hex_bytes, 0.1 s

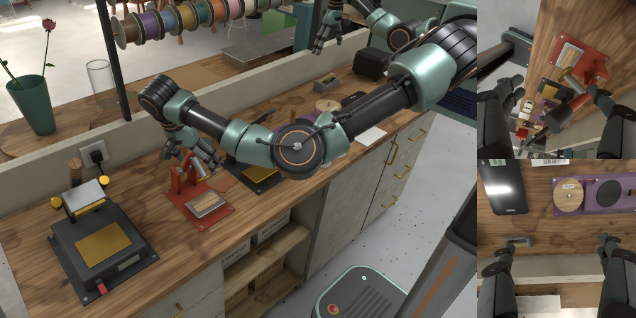R 368 536 1368, 0 100 0, -76 0 -65, 126, tips 0 -75 146, 12 74 147, -12 74 147. L -106 591 704, 25 95 21, -86 12 49, 100, tips 0 59 145, 12 -58 146, -12 -58 147. Camera 843, 1 64 77, 100 -1 0

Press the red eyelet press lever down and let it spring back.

8008008008008008000008008008008008008008008008007CD80082B7C383872934E800800800800800800800800800
